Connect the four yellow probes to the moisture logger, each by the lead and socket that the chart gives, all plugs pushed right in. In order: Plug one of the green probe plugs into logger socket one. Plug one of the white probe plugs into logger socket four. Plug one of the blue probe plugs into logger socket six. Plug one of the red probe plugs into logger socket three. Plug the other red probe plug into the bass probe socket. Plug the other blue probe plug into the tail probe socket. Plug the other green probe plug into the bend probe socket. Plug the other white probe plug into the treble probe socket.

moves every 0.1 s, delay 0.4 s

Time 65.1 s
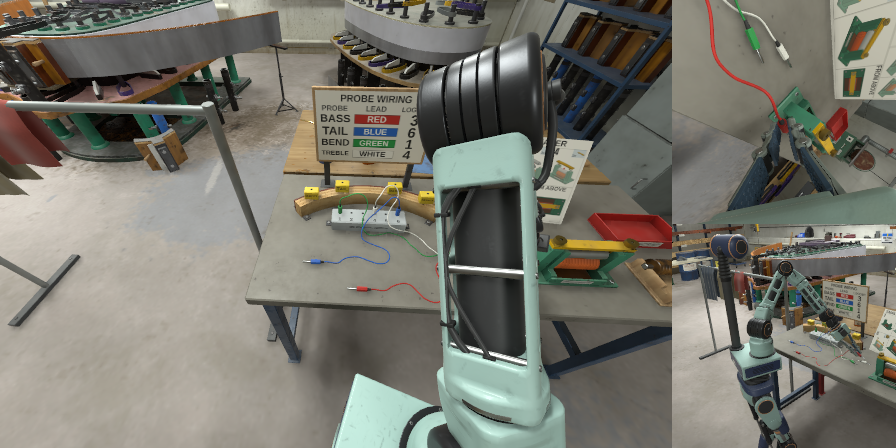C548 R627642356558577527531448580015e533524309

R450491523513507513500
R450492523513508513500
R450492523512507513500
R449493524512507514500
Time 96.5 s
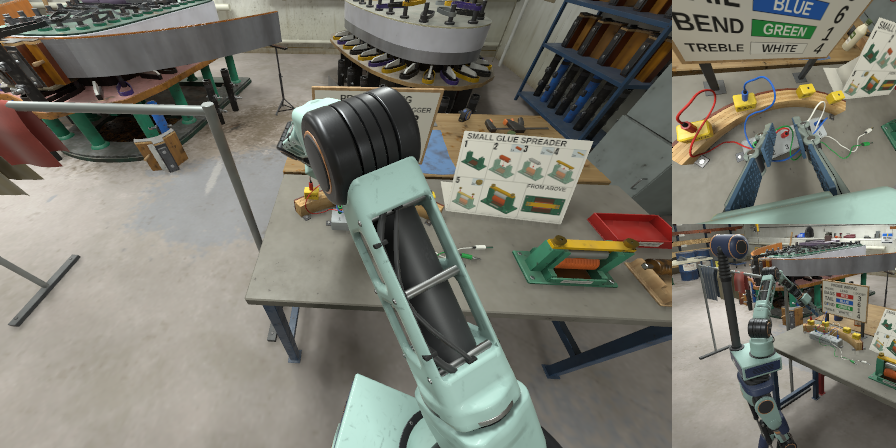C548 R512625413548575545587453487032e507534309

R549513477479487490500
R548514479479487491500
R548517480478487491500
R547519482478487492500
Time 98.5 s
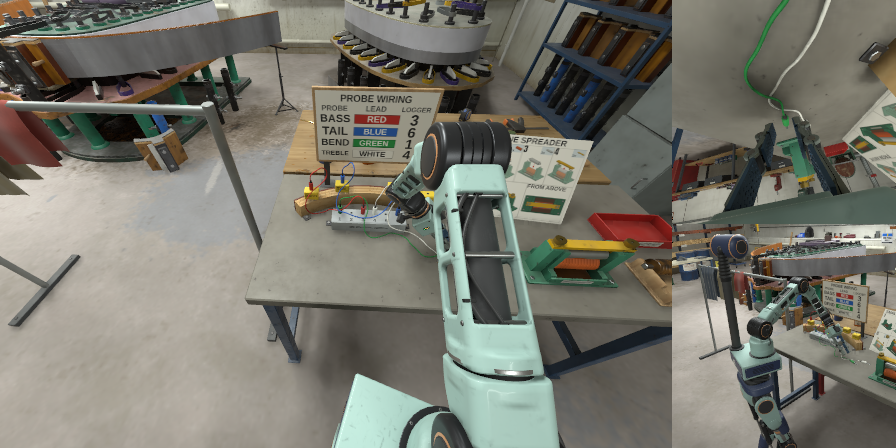C548 R593663379569572487519500598032e544549329

R504502500500501500500
R508504499500502500500
R515507497500504500500
R520510496500505500500
R522512496500505500500
R521512497500504500500
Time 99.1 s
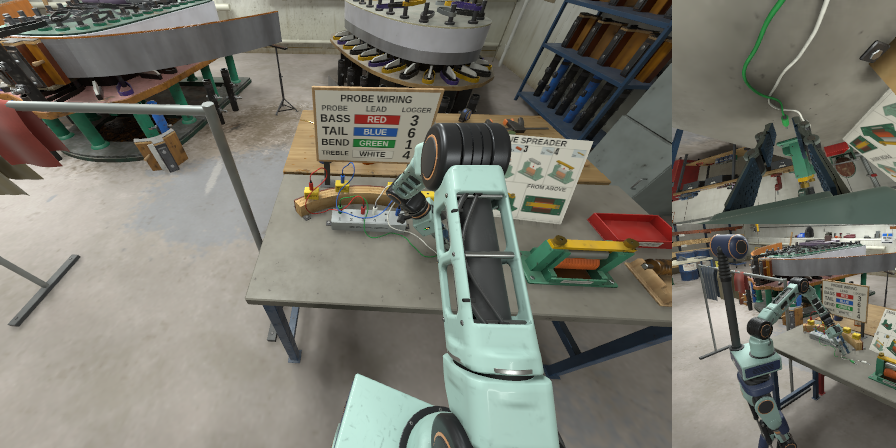C548 R594664380569572486520500598032e544549329

R516511498500503500500
R509509498
R504506499
R502504499
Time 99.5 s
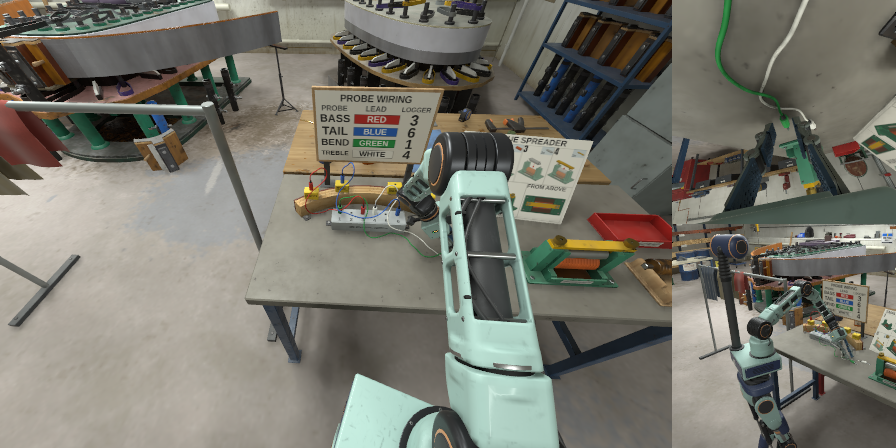C548 R603668378567572481527500596032e549554331

R501502500
hold
R500501500500500500468
hold
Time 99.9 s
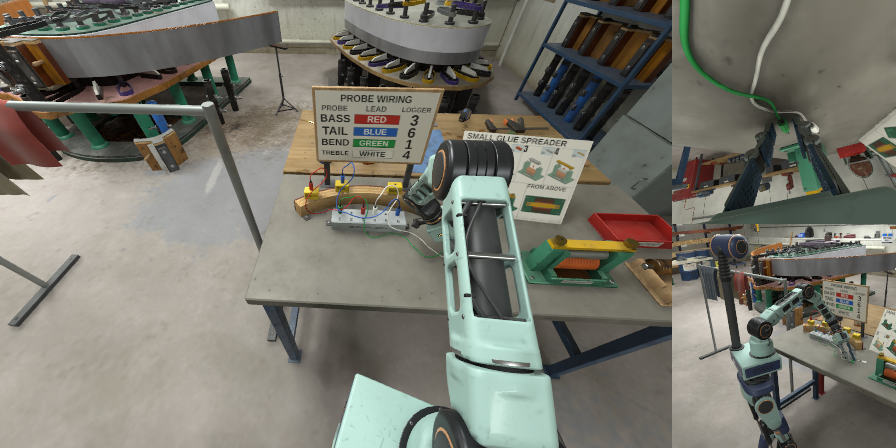C548 R606672378567572480529500596032e551558332

hold
hold
hold
hold
hold
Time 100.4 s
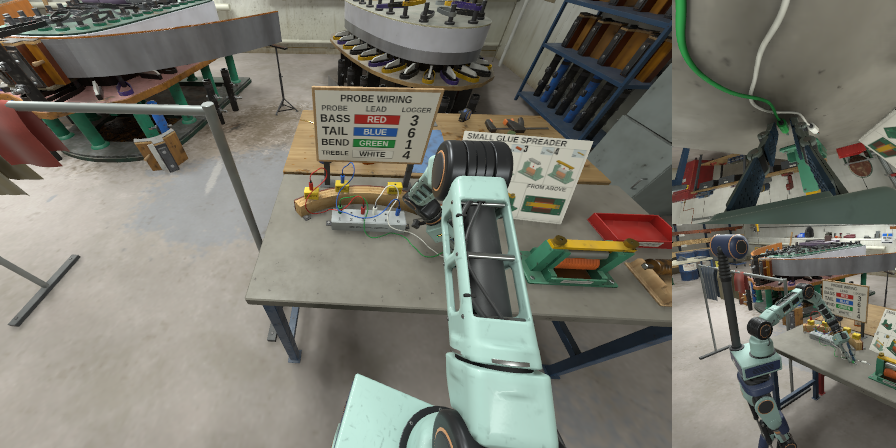C548 R607672378567572480528500596019e551558333

hold
R500498500
R500493500501500500500
R499485502505500500500
R498476504510500500500
R495468507516500500500
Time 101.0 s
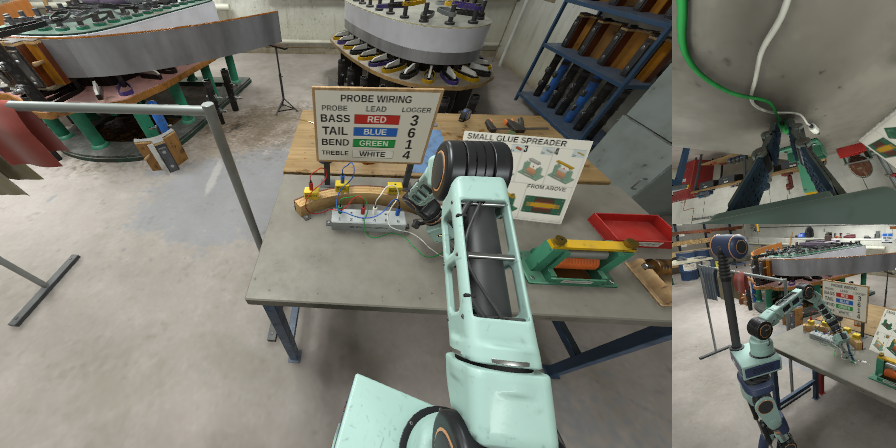C548 R606672378567571480528500596015e551558333

R493462511521500501500
R490459514524501503500
R487459517525501506500
R485461520525501509500
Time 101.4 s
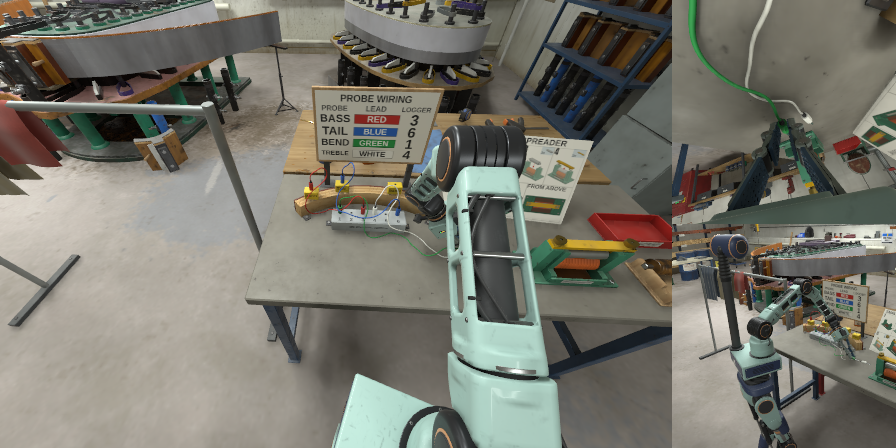C548 R606664379567573488528489595015e550551329

R483463523524502511500
R480465527523502514500
R478467530521502516500
R476470532520502517500
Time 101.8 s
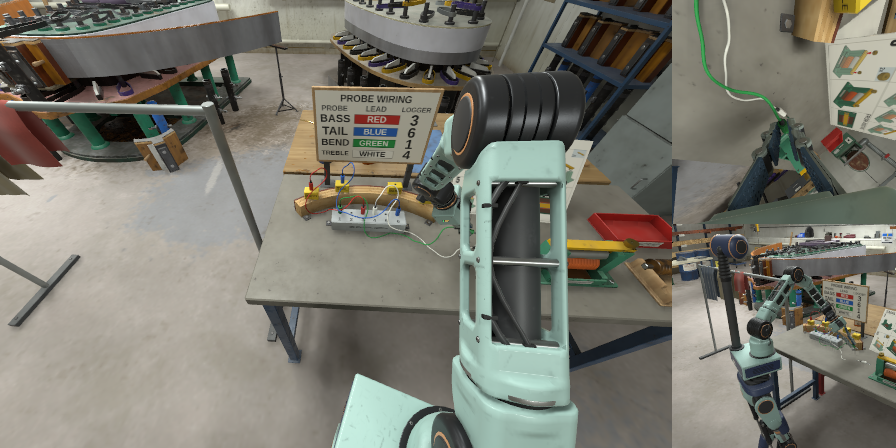C548 R601646386562577516531457585015e545531317

R475474534519502519500
R473478536517502521500
R472481538515502523500
R471486538513501525500
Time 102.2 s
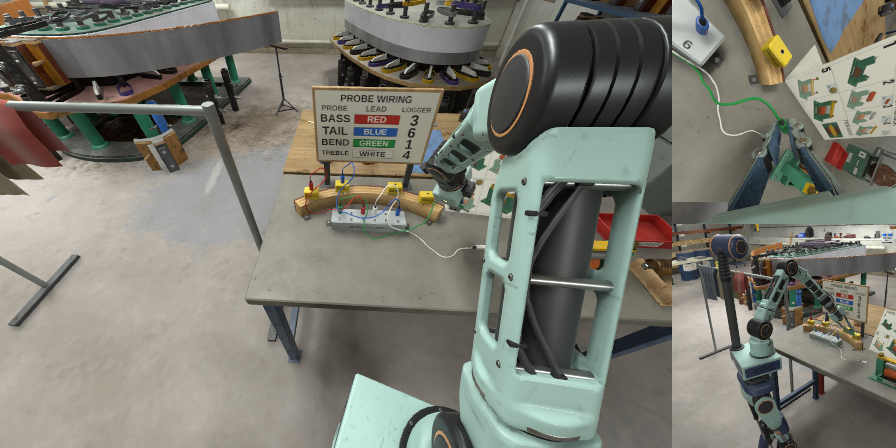C548 R592631398546579541546440566015e546519305

R470491538510500525500
R470496538508500526500
R471501537506500527500
R473509534503500528500
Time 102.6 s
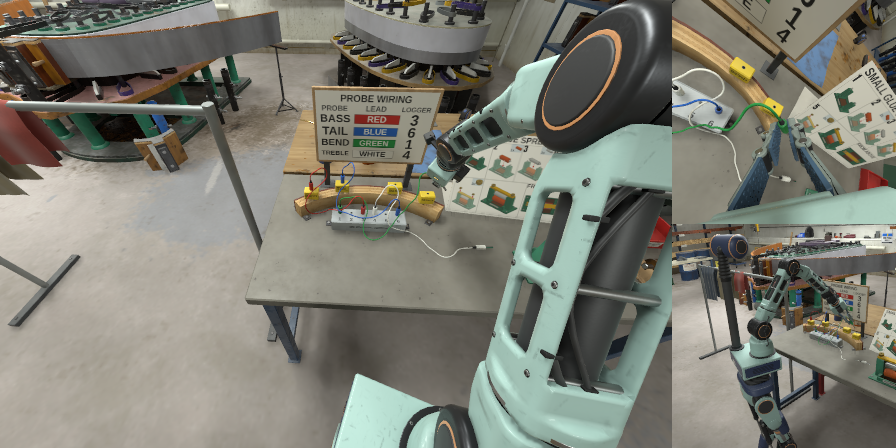C548 R579621413522578558567445549015e554517300

R476516530501500526500
R481522524499499522500
R486526518498499517500
R491525511499499511500e521538511
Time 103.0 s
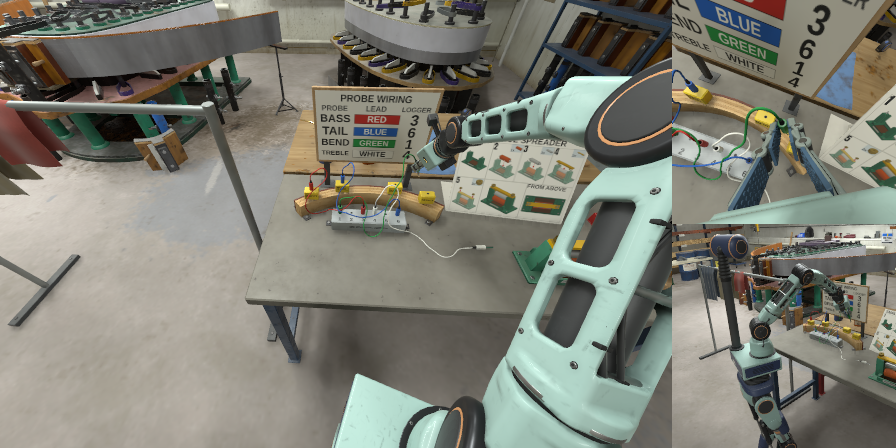C548 R566620430493575566585470544015e574526304

R494521505500499506500
R497514501500500502500
R499508500
hold
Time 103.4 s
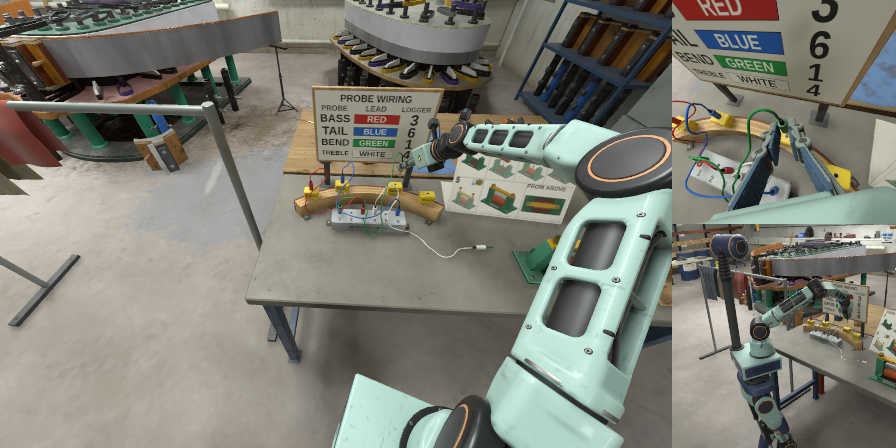C548 R559629440470571564590497544015e589546312

hold
hold
hold
hold
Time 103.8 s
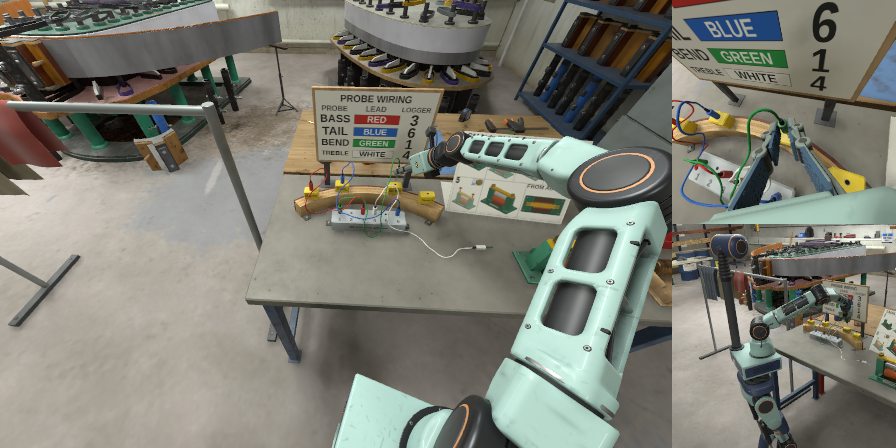C548 R558634440468570564590500544015e593553314

R500502500
R500504500
R500506500
R500507499
R500507499
R500506500
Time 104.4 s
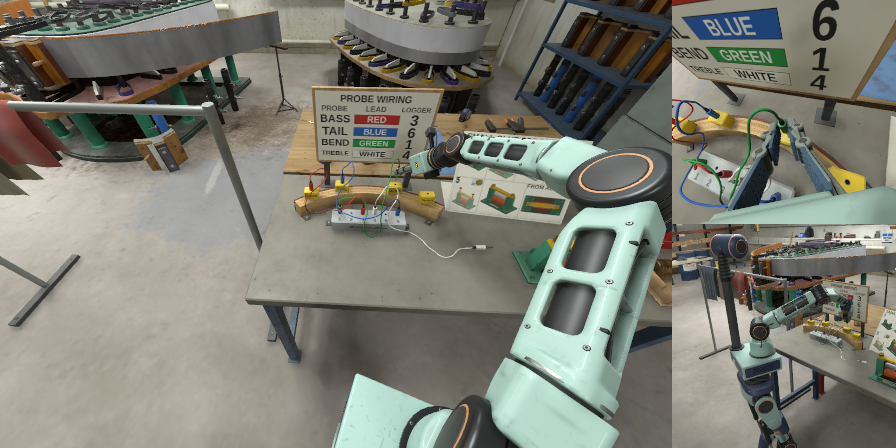C548 R558634440468570564590500545015e593553314

R500505500
R500504500
hold
hold
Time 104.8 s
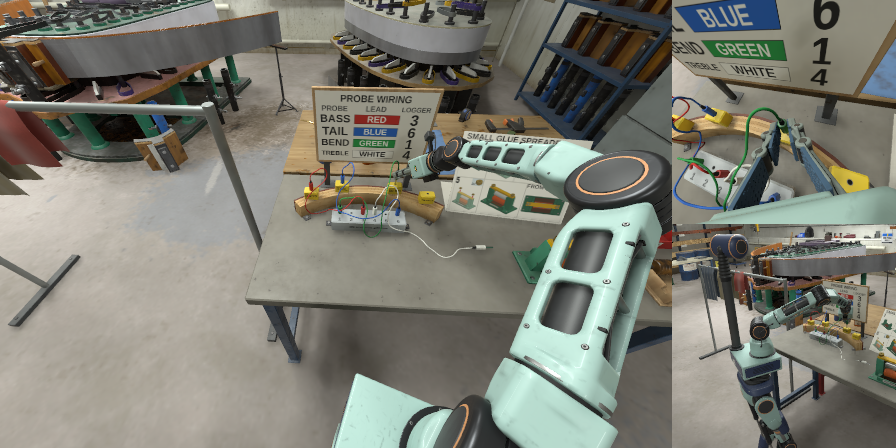C548 R558637440468570564590500544015e593555315

hold
R500504500
R500509499
R500513499499500500500
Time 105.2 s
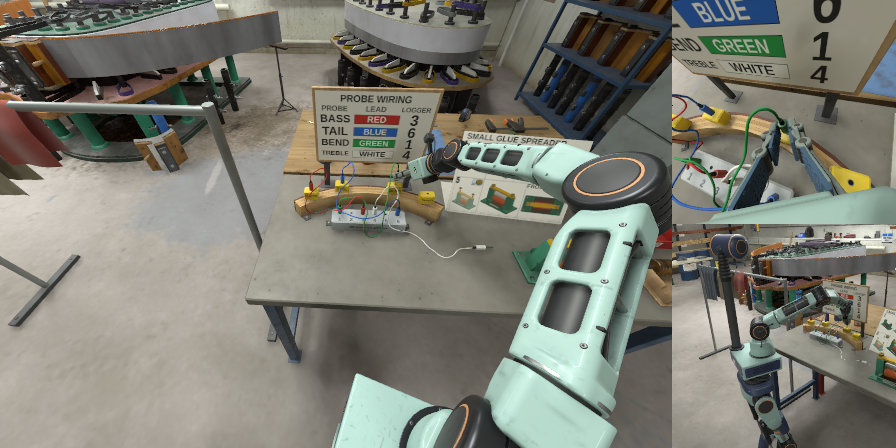C548 R558639440468570564590500544015e593556315

R500516499
R500518499498499499500
R500520498497499499500
R500522498
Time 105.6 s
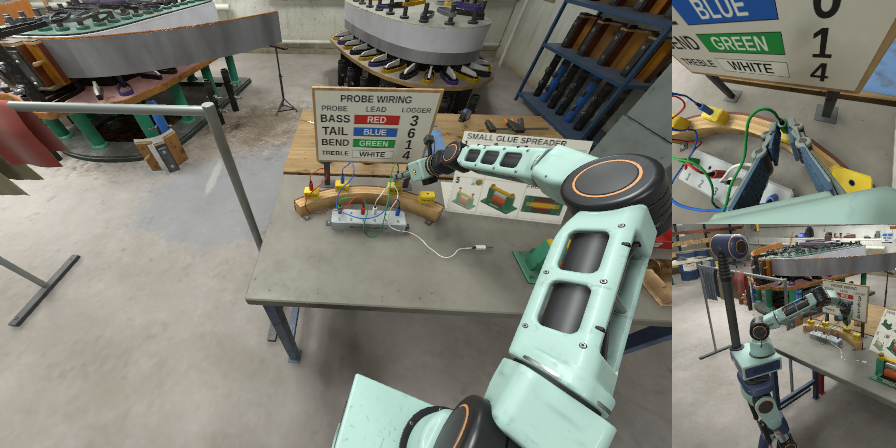C548 R558640440468570564590500544015e593556316

R500517498497500499500
R500512498
R500508498498500500500
R499503499499500500500
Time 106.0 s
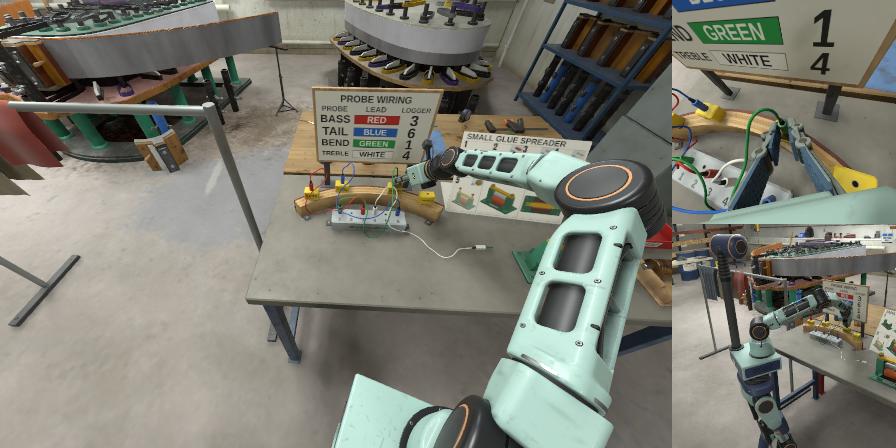C548 R558644441468570564589500545015e594559317

R499498500500500501500
R499497500
hold
hold
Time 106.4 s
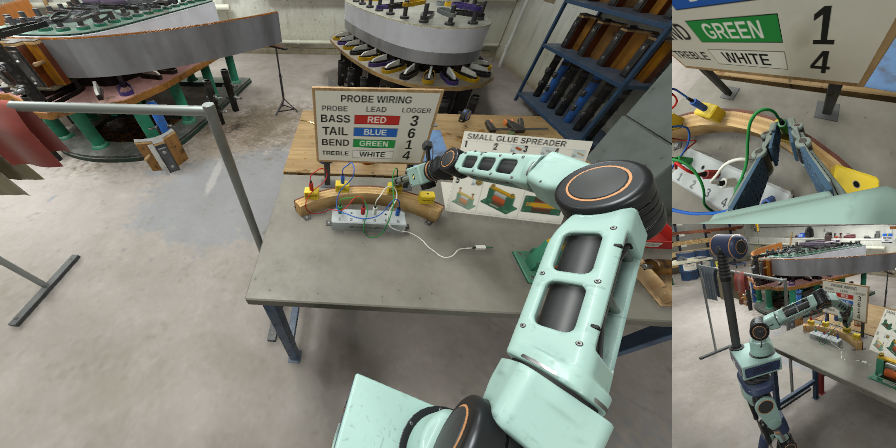C548 R558644441468569564590500544015e594559317

R499499500500500500517
R500501500
R501502499
hold
R501499498
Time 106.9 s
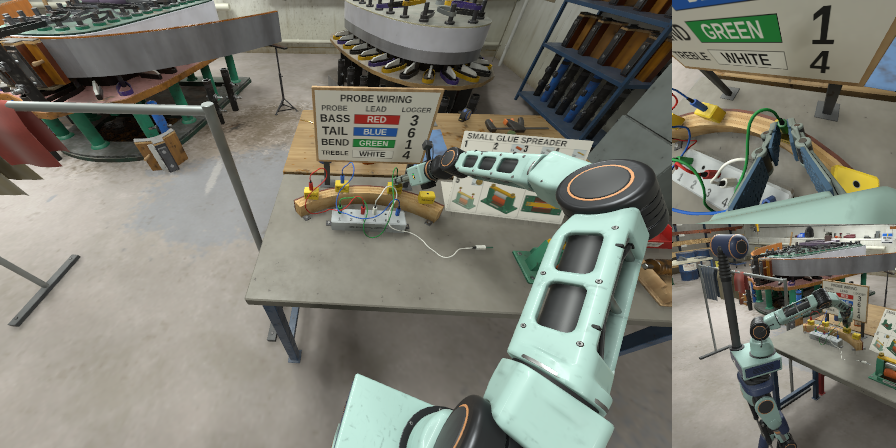C548 R558644440468570564590500544015e594559316

R502497496
R504493494
R505490491501499498500
R506487487502498494500
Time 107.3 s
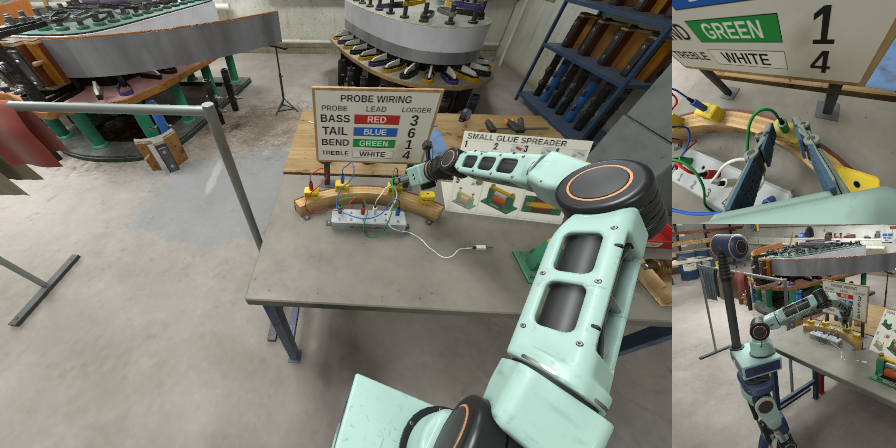C548 R558645440468570564590500544032e594559316

R509483484502498490500
R512480480502498484500
R514479476502496478500
R517481473501495475500
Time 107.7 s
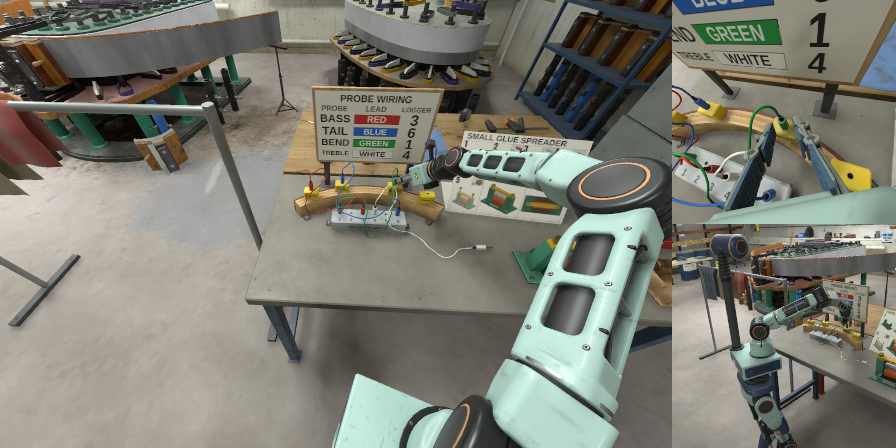C548 R560642438469570565589499545032e595556314

R520484471499494474500
R522488469497494474500
R523492469495494474500
R525497468494493474500
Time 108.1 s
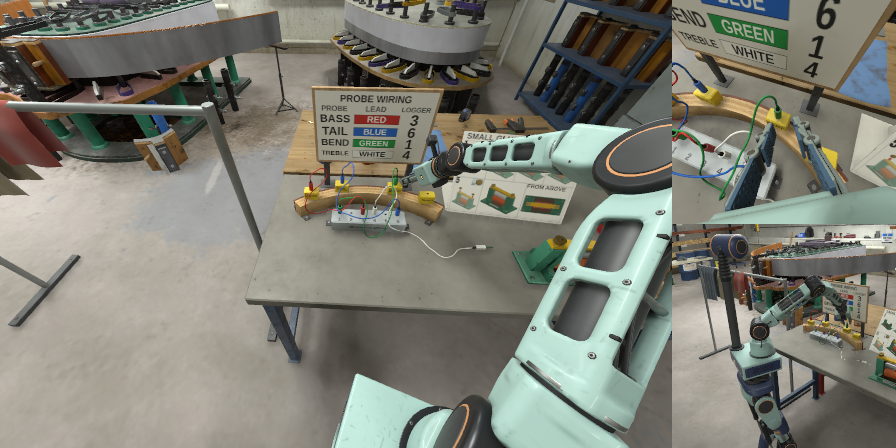C548 R565634429482573567584476548032e587538308

R526502468492493474500
R527507468490493475500
R525511471488493476500
R527516471486493476500
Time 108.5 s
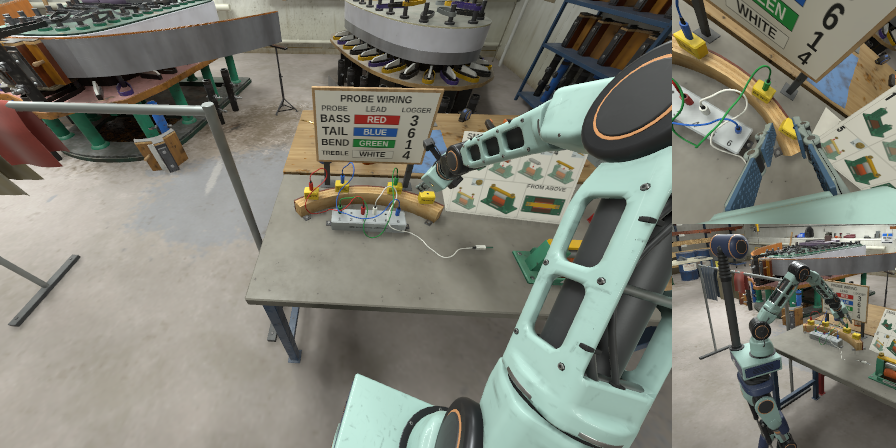C548 R574629416506576564564448556032e567521302

R526519473486493476500
R525522477485493478500
R523525479483493479500
R524528481481494480500
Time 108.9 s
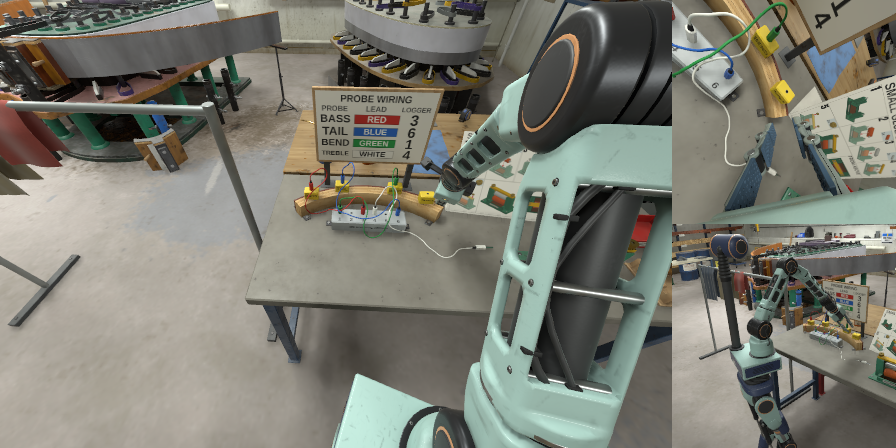C548 R585631402527578556536438570032e548517301

R521529484480494481500
R519532487479494483500
R519533490478494485500
R516529493479496489500
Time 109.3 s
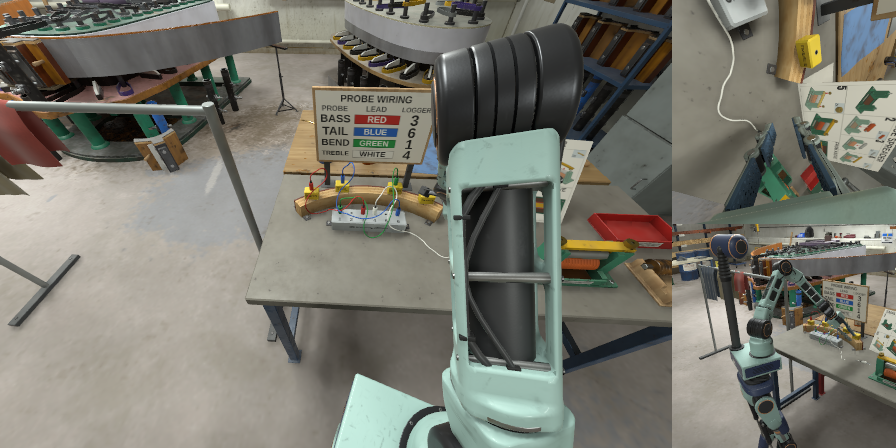C548 R596641391547577543508448585032e532524309

R512525495482497492500
R507517497488498495500
R503510499493498497500
R502504500497499499500
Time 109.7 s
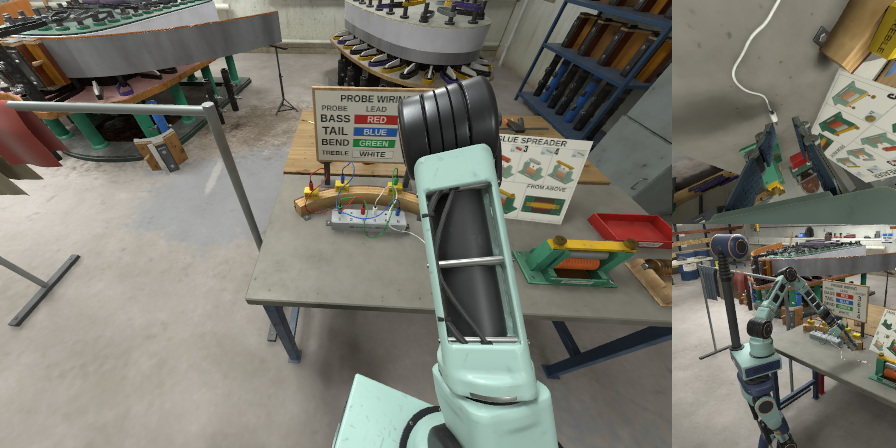C548 R605655385564573524489478597032e532536320

R501502500
R500501500500500500500
hold
hold
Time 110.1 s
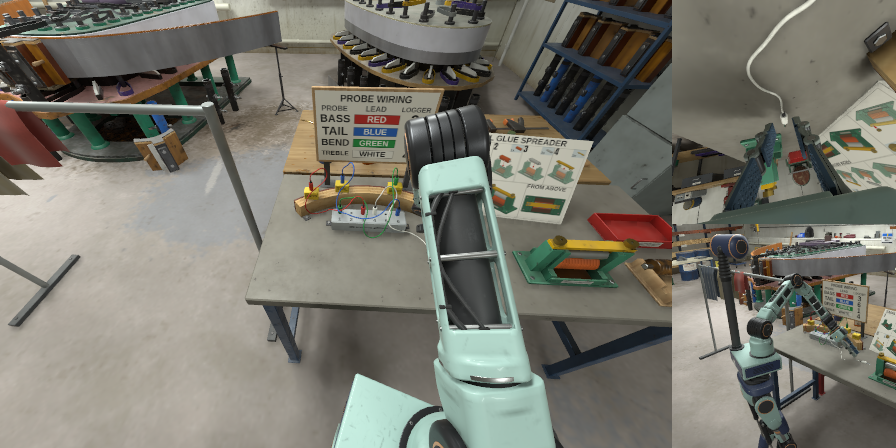C548 R609663384570571512484499599032e536545326

hold
R504502501500501500500
R507504501500503500500
R513508502500505500500
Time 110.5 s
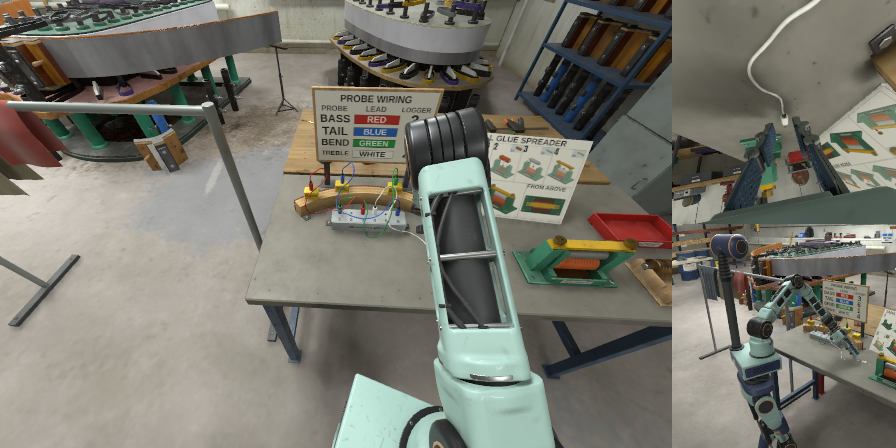C548 R609663384570571511484500599032e536546327

R518511503500506500500
R520513504500506500500
R517512504500506500500
R513510502500504500500
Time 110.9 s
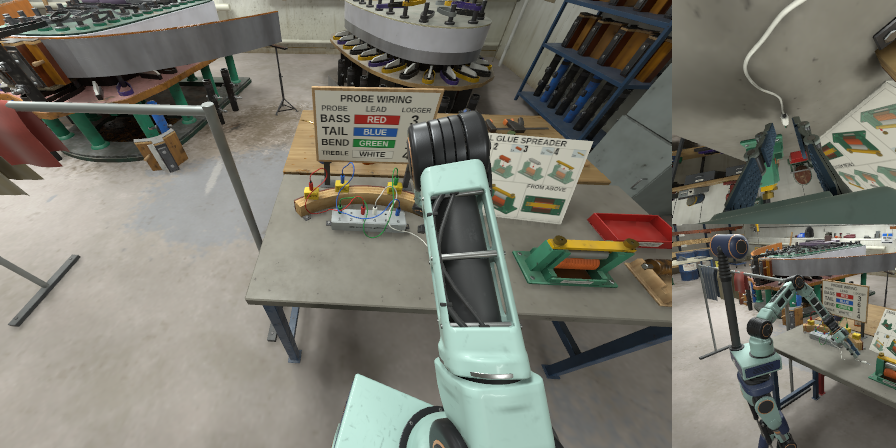C548 R611665384570571509487500599032e537547328

R508508501500502500500
R504506501
R502504500
hold
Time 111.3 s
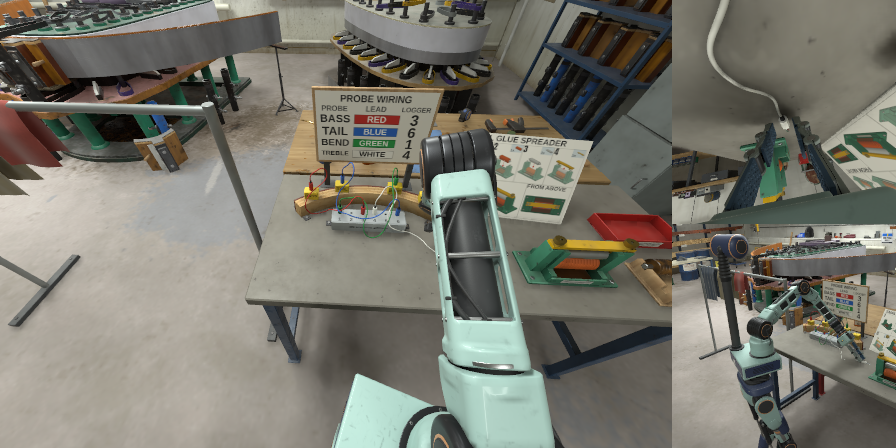C548 R619670386571571502497500600032e544554331

hold
hold
R500501500500500500468
hold
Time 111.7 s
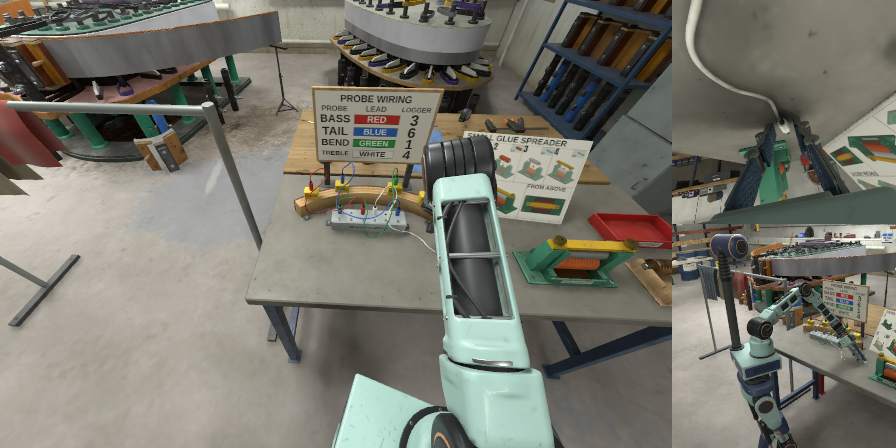C548 R621672386571571501498500600032e546557333

hold
hold
hold
hold
hold
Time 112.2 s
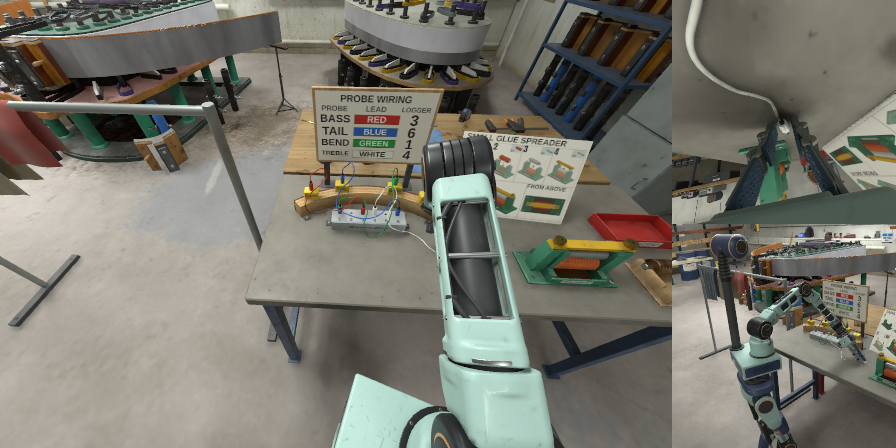C548 R621672386571571502498500600021e546557333

hold
R500498500
R500494500502500500500
R499487501505501501500
R498480502509501502500
R497473504515502505500
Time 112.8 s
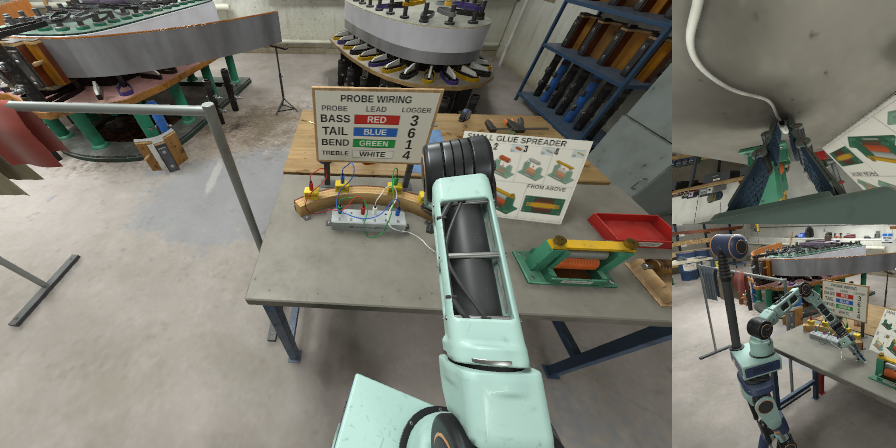C548 R621672386571571502498500600015e546557333

R496469505520503507500
R495467506522504510500
R494467507522505512500
R492467509522506514500
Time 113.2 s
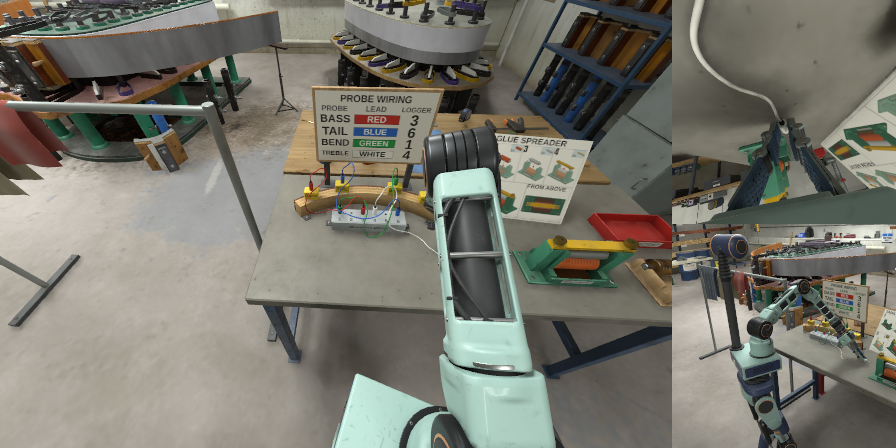C548 R621667386570571506499492600015e544552330

R491468511521506516500
R489469512519506518500
R488470514518507519500
R486471517517507521500
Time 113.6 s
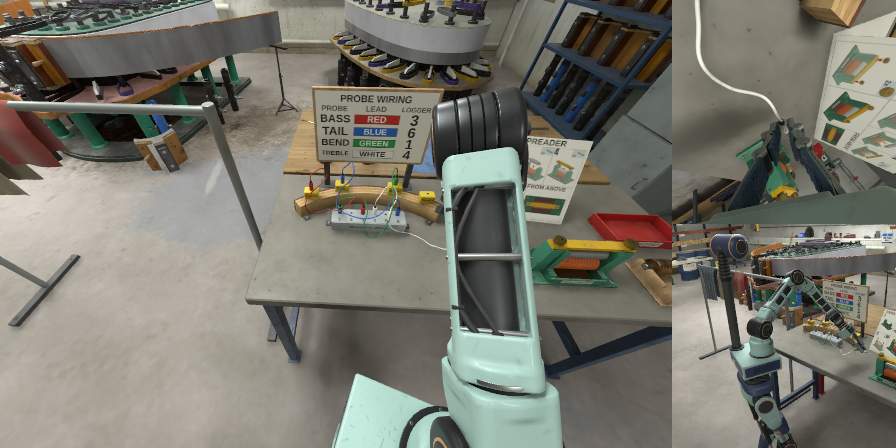C548 R618653389560575527508461592015e542536321

R483473520515506522500
R482474522514506523500
R480476524513506524500
R478480526511506525500
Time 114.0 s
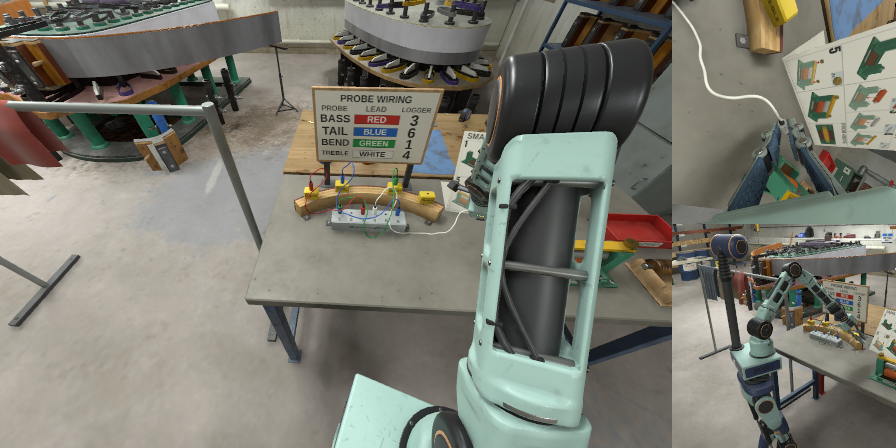C548 R614638394543578545530441575015e551523309

R476486527509506526500
R476492528507506527500
R476497529506505527500
R477504528504504527500
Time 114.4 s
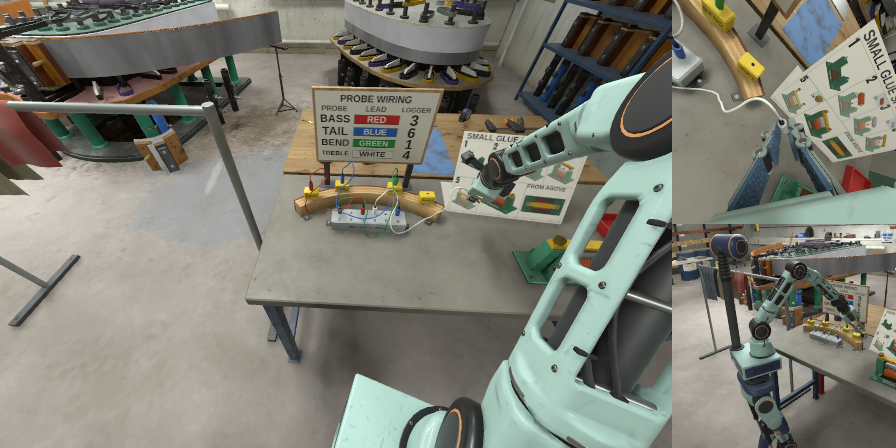C548 R606627404522578558557441557015e572519296

R479511525501504527500
R482517522499503524500
R485520518499502519500
R490521513499502512500
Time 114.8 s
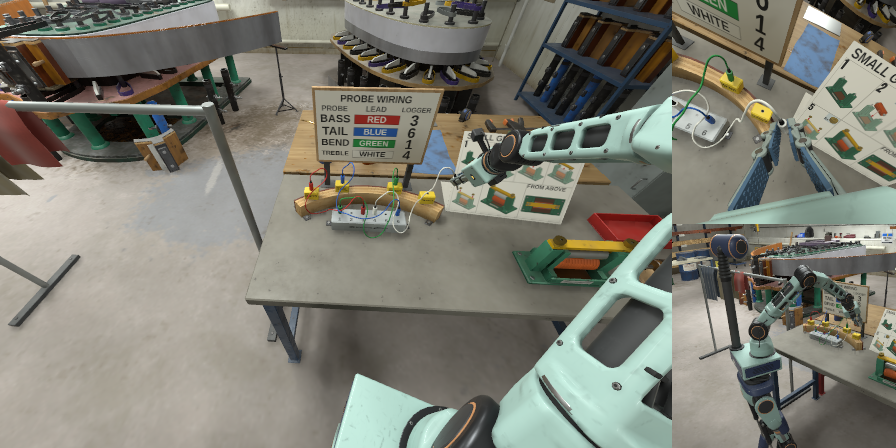C548 R595622415498576565581463545015e590527293

R494518507499501507500
R496513503
R498507501
R499503500
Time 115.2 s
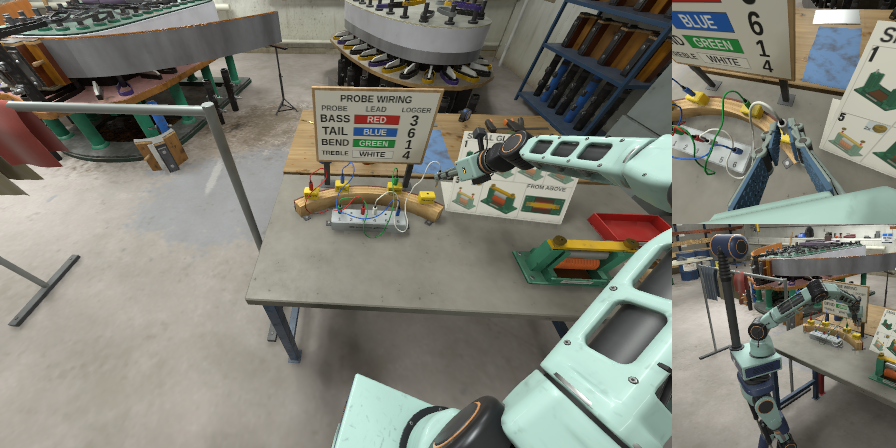C548 R588628425475572565591494541015e603544298

hold
hold
hold
hold
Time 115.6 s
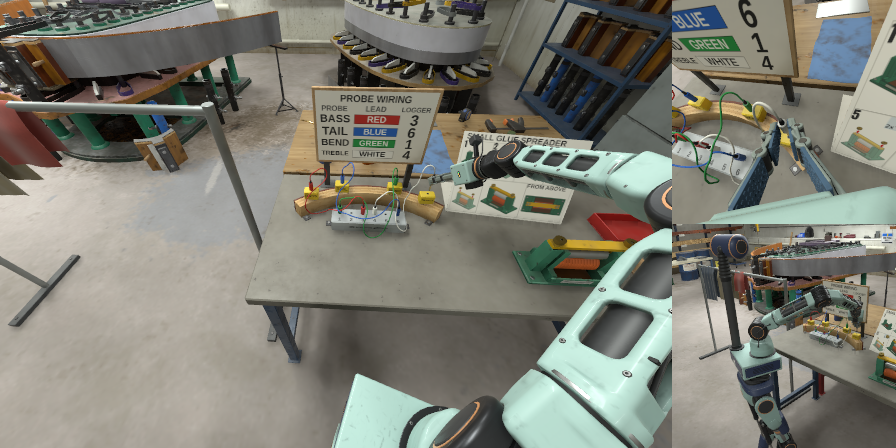C548 R586633427471571565592500540015e605550300

R500502500
R500504499
R500506499
R500507500
R500507500
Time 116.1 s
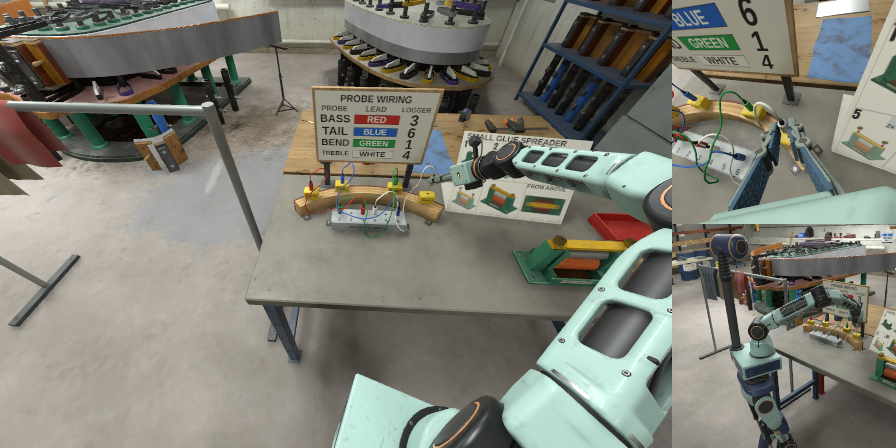C548 R586634427472571565592500540015e605550301

R500506500
R500505500
R500504500
hold
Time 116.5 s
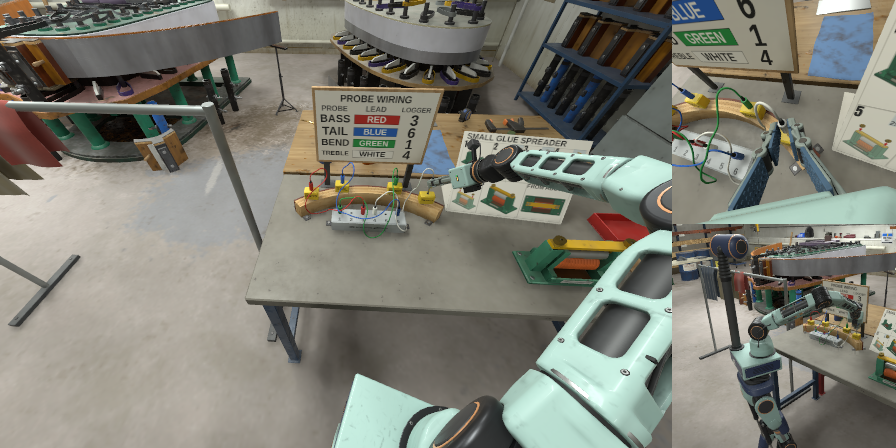C548 R586636427471571565591500540015e606552301

hold
hold
R500504500
R500509500
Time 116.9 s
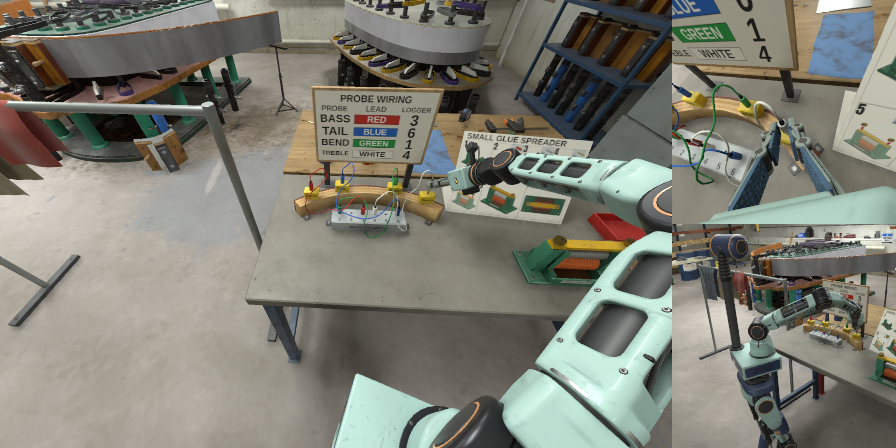C548 R586638427472571565592500540015e606553301

R500512499499500500500
R500516498
R500517499498500499500
R500520498497499499500
R500522498
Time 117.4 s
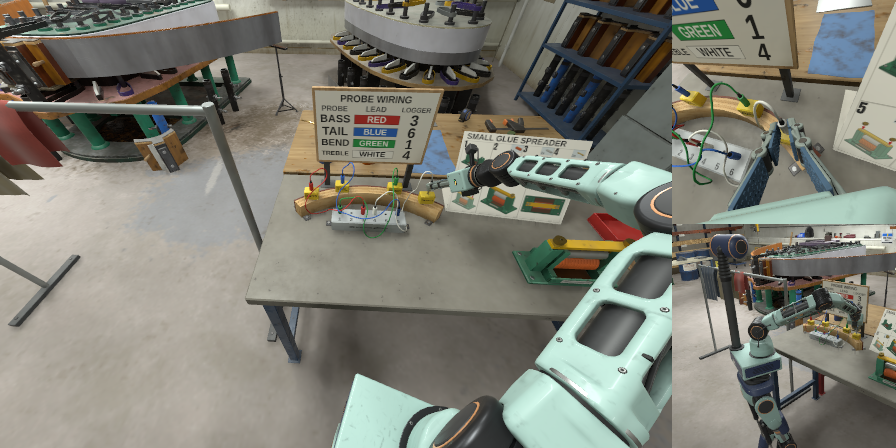C548 R586640427472570565592500540015e606554302

R500516498
R500511498497500500500
R499508499498500500500
R499502499499500501500
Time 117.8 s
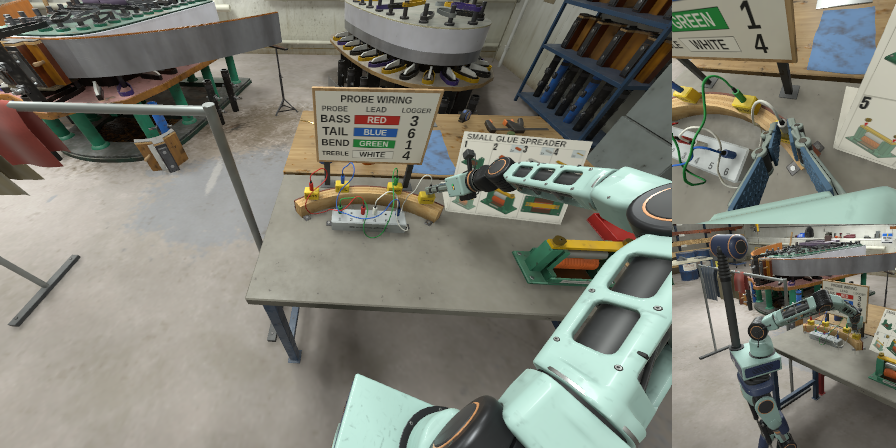C548 R587644427472571565592499540015e607556303

R499498500500500501500
R499496500
hold
hold
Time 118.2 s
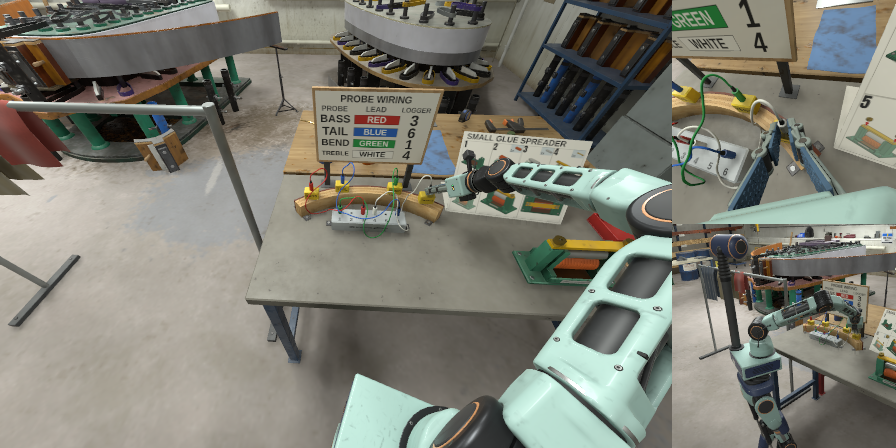C548 R587644427472570565592499540015e607557303

R499499500501499501517
R500501500
R501501499500500500500
R501502498
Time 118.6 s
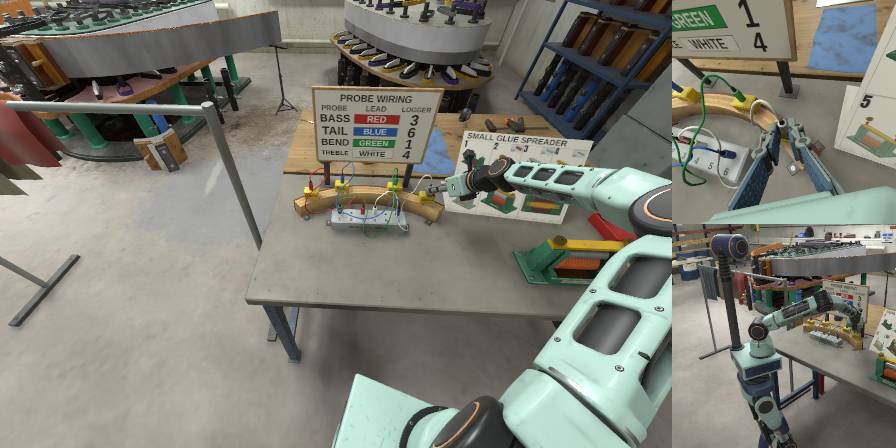C548 R586644427472571565592500540015e607556302

R500499498
R502497497
R503494494
R504491491500500500503
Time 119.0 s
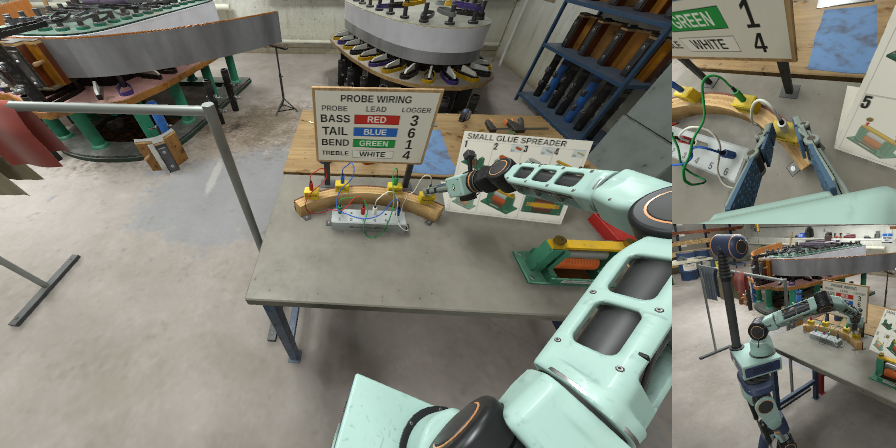C548 R586644427471570565591500540032e607557302

R505486488
R506482486499500500511
R508475482
R510468479498500499517
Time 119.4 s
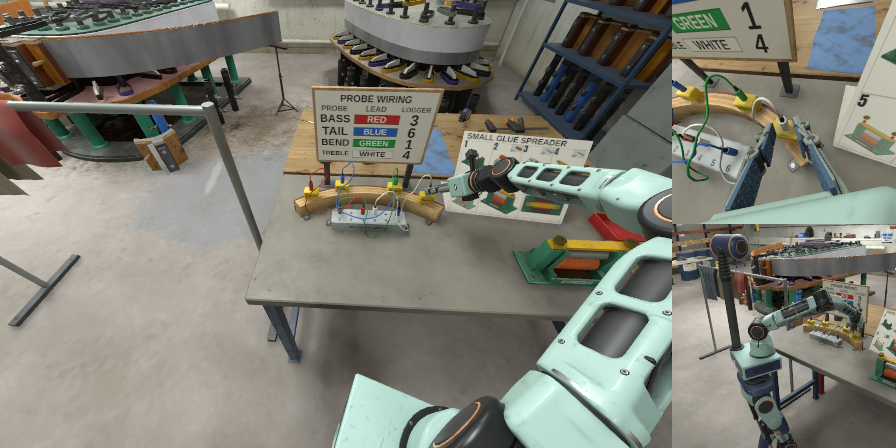C548 R587642425471570565592500540032e608555301

R511464476497500499500
R509463477496499499517
R509466480
R507472483497500500507
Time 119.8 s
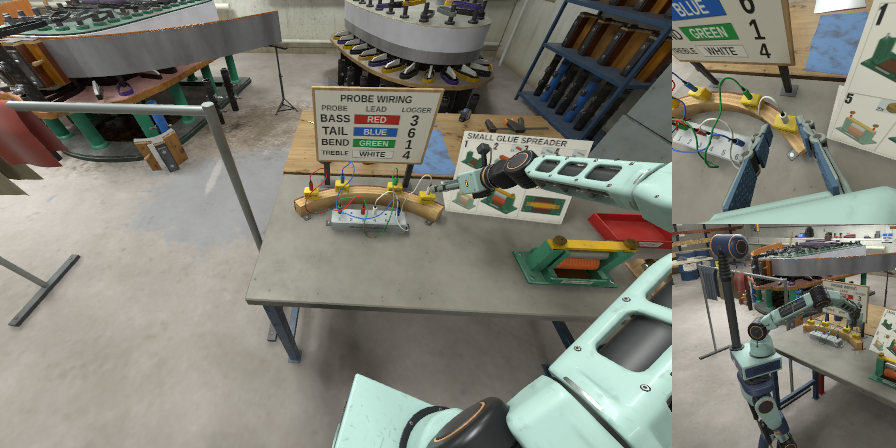C548 R590633418472571565592500540046e609548294

R505481489
R503489494499500499500
R501495498
hold
